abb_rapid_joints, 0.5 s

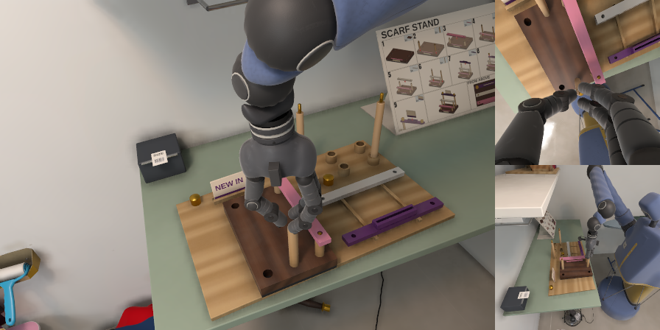R joints 138 10 -99 121 -67 40 -47, 481 115 171, 2 -6 -100, -31 -95 5, 0, tips 0 -12 176, 15 10 178, -15 11 178. Torso joints 421. Base. Camera 90 203 607, 78 -7 -62, -19 -97 -12
MoveAbsJ [138.3,9.6,-99.5,120.9,-66.6,40.2,-47.5], vmax, fine, tool0;
g_MoveTo 0.3;
Set_thumb [0.0,-12.3,176.0];
Set_index [15.2,10.2,177.6];
Set_middle [-15.2,10.9,177.7];
Set_torso [420.6];
Set_base [0.0,0.0,0.0];

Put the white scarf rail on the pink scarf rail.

MoveAbsJ [139.2,11.5,-100.5,120.1,-67.6,41.5,-46.5], vmax, fine, tool0;
g_MoveTo 32.9;
Set_thumb [0.0,-28.3,177.0];
Set_index [15.2,26.6,178.5];
Set_middle [-15.2,27.4,177.9];
Set_base [-0.1,0.0,0.0];
